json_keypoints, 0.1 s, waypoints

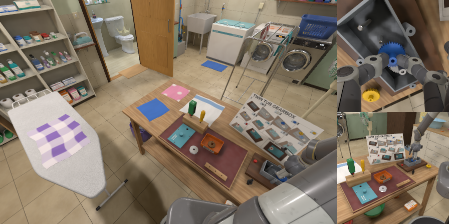R 406 -425 883, 3 -7 -100, 39 -92 8, 9, tips 0 -18 175, 30 95 176, 0 15 177, -30 96 176. Base. Camera 20 169 1680, 69 11 -72, 16 -99 0
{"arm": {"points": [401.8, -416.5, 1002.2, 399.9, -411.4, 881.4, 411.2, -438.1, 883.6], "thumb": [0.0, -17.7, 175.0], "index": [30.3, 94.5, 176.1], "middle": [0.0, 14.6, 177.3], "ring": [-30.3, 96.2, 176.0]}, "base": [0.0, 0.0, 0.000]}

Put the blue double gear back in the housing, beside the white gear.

{"arm": {"points": [400.8, -416.1, 994.4, 400.9, -415.4, 874.0, 408.6, -433.7, 875.5], "thumb": [0.0, -14.2, 173.5], "index": [30.3, 95.4, 175.4], "middle": [0.0, 9.1, 175.3], "ring": [-30.3, 95.9, 176.2]}, "base": [0.6, 0.0, -0.001]}
